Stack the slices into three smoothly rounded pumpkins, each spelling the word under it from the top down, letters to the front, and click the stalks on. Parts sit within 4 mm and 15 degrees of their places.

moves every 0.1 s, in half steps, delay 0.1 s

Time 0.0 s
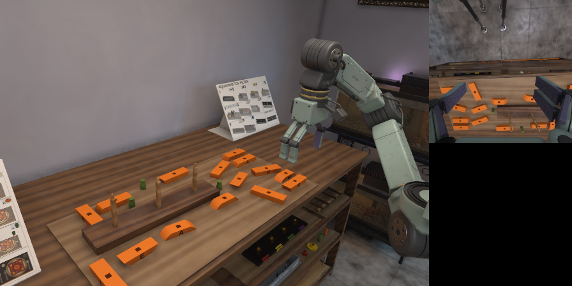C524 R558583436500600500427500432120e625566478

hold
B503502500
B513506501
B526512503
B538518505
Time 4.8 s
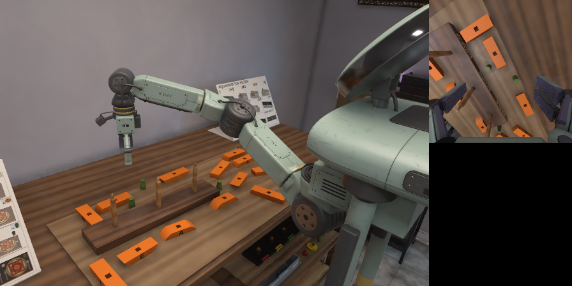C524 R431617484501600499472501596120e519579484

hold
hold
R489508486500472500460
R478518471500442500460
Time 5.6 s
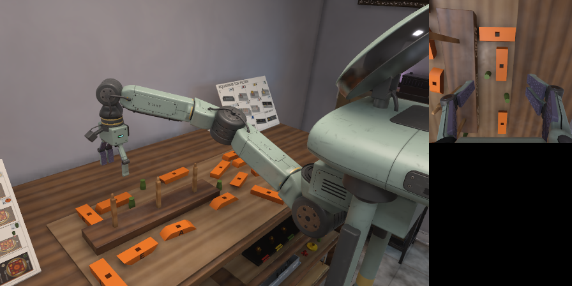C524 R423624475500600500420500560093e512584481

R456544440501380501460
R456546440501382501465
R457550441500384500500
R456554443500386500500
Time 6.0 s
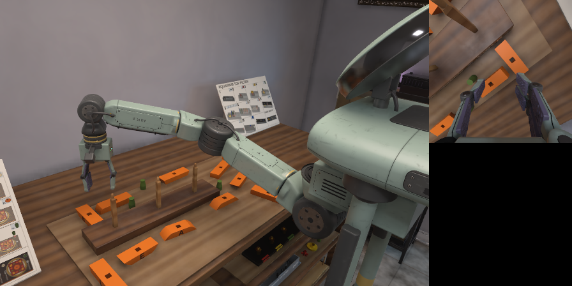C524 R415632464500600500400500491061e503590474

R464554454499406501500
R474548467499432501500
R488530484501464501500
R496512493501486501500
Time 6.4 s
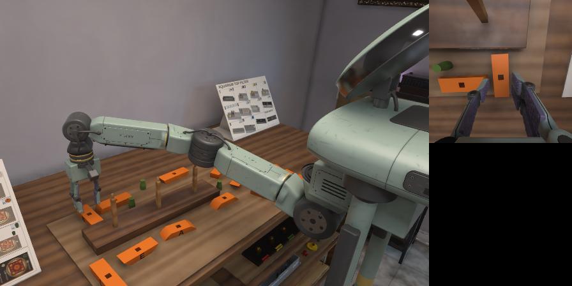C524 R407643454500600500429500429044e496597466

hold
hold
R500514500
R500526500
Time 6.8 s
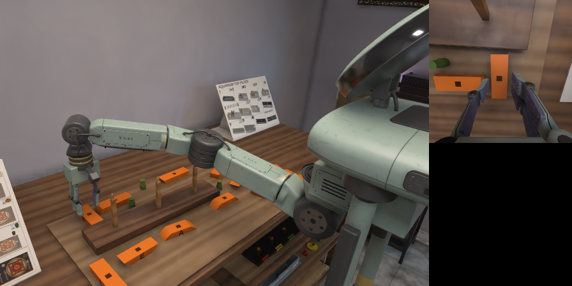C524 R407644454500600500431500427044e496597466

R501530501
R501524501
R501524501
R500522500
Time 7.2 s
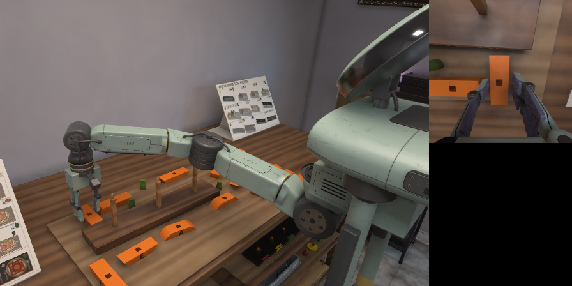C524 R408650454500600500431500428044e496600468

R499514501
hold
R500500500
hold
R500500500500500500484
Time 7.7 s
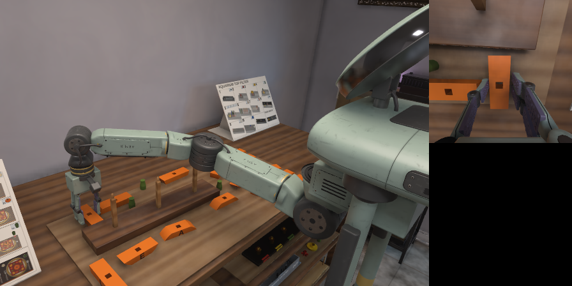C524 R407652454500600500431500427044e496601468

hold
hold
hold
hold
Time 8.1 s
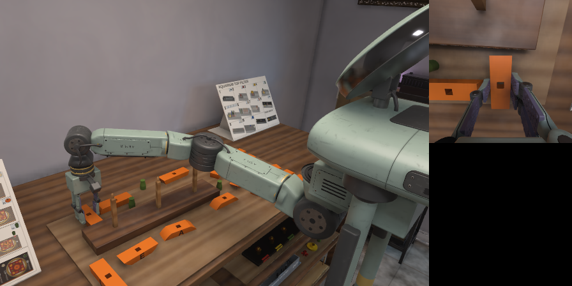C524 R407652454500600500431500428038e496601468

hold
R500496500
R500472500
R503442500500502500500
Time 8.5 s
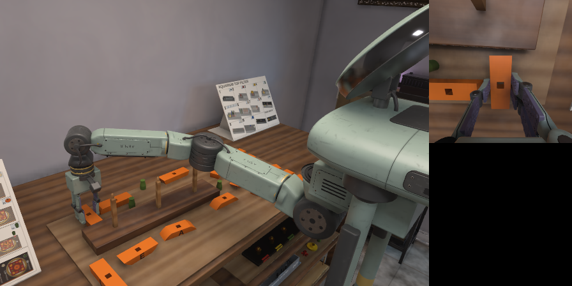C524 R407652454500600500431500428037e496601468

R514410503500512500500
R531392506500526500500
R555392511500548500500
R576402515499568499500
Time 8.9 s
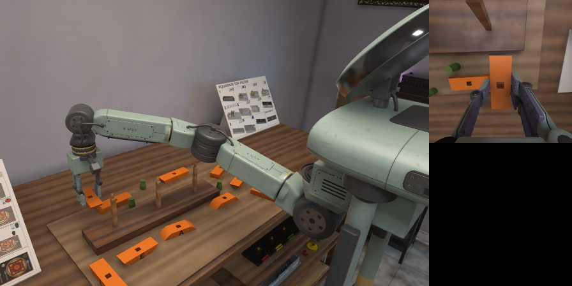C524 R411633455499600500423500437037e498593468

R594420520499584499500
R604434521499590499500
R614448523499600499500
R617458523497604497500e604450558
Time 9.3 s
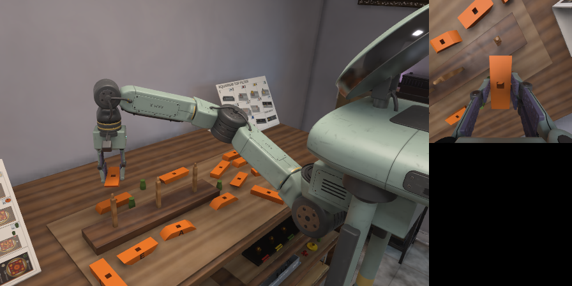C524 R431617459499600501400499491037e513582481

R617474523497604497500e607458553
R614486523497602497500e600482554
R593502518499582499500e581496544
R563514514499556499500e558500528
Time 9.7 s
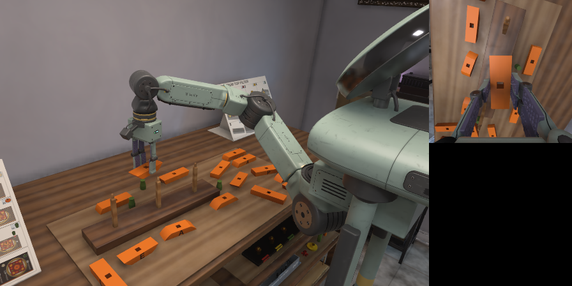C524 R454612463499600500419499559037e534574492

R531516506500530497500
hold
hold
R500500500
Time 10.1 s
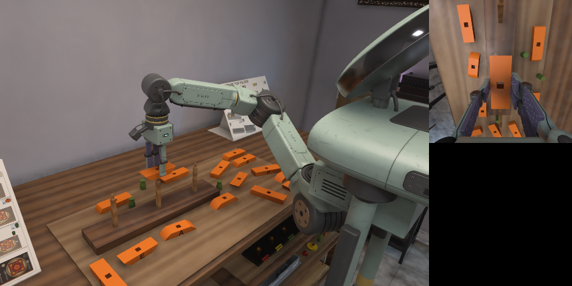C524 R460614464500600501431500573037e542574496

R500502500
R500514500
R500530500
R500538500
R500542500
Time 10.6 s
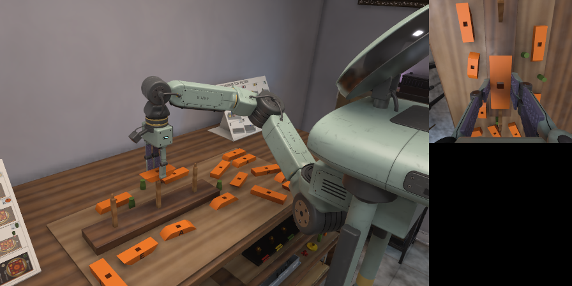C524 R460617464500600501431500573037e542575497

R500554500
R500572500
R500586500
R500588500
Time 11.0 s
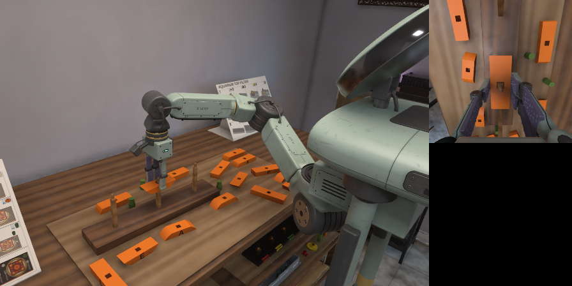C524 R460628464500600501431500573037e543580499

R500572500499500501500
R500550500
R501526499
hold
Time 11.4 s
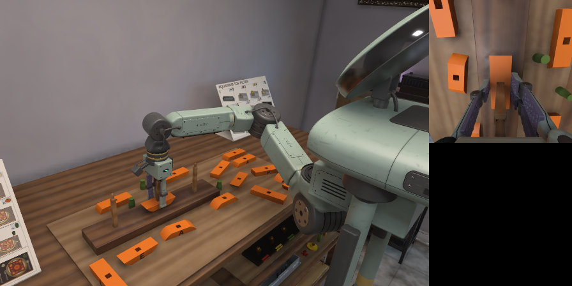C524 R460643464500600500431500573037e542587502

R500500500
hold
R500500500500500500521
hold
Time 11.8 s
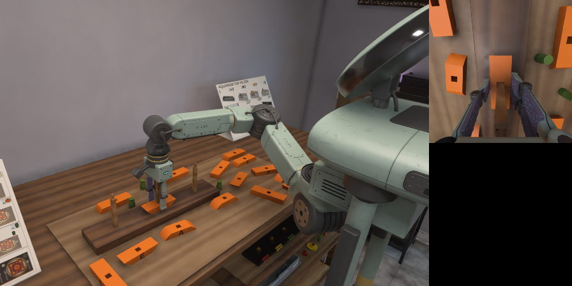C524 R460645464500600500431500573037e543587502

hold
hold
hold
hold
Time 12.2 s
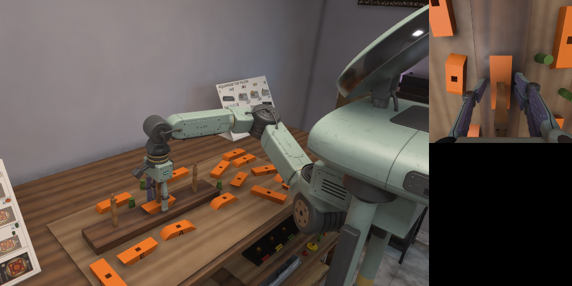C524 R460645464500600500431500573059e543587502

R500494500
R500468500
R499434499
R499400493
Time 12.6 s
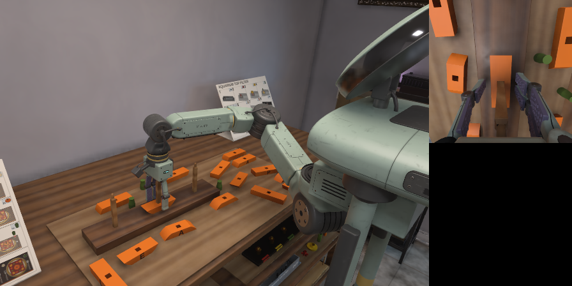C524 R460642464500600500431500573058e543586502

R497382483
R494384456500498500500
R490402426499496499500e452474465
R486458399500496497500e435498468
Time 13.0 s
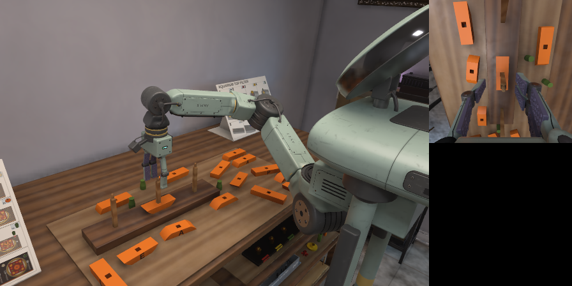C524 R460620460499600500431500572058e541576497

R483514382501496499500
R483560382500496500500
R485580392500496500500
R487596406500496500500
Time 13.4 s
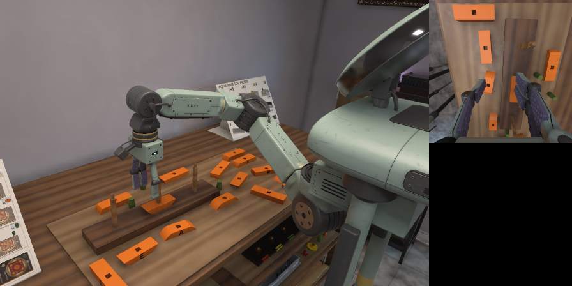C524 R456619438500600500429500570058e528576490

R489604416499496501500
R492596438
R495572466
R499540487
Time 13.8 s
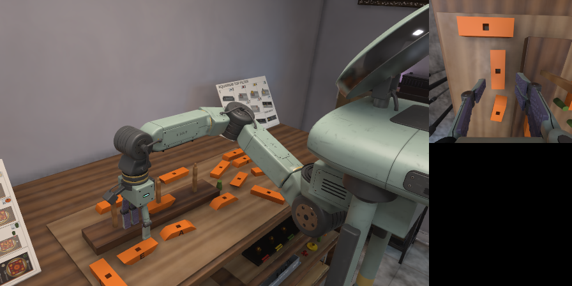C524 R454639421500600501427500568058e517582485

R500516494
R500502500
hold
R499504501
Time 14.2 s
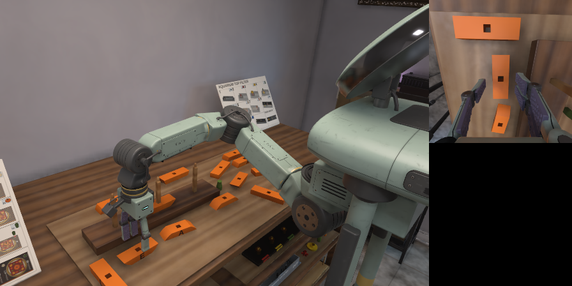C524 R454644419500600500427500568058e516585485

R500518500
R500532500
R500540500
R500536500
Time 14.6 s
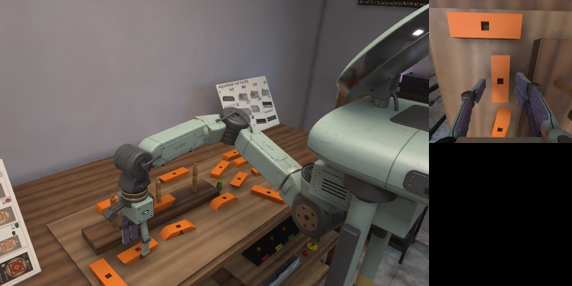C524 R454648419500600500427500569058e516586485

R501524501
hold
hold
hold
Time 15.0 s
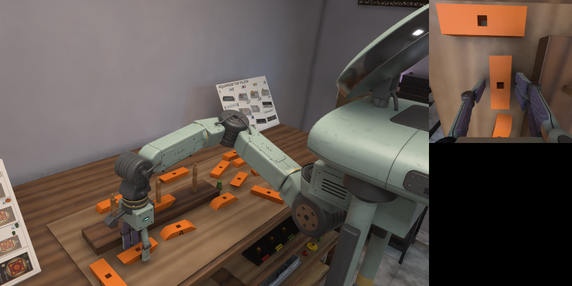C524 R454652419500600500427500568058e515588486

R500500500500500500470
hold
hold
hold
hold
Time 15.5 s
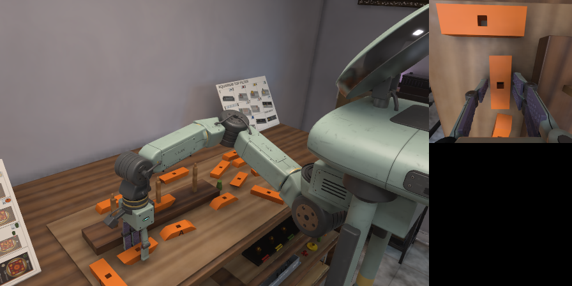C524 R454652419500600500427500568045e515588486

hold
hold
hold
R500482500
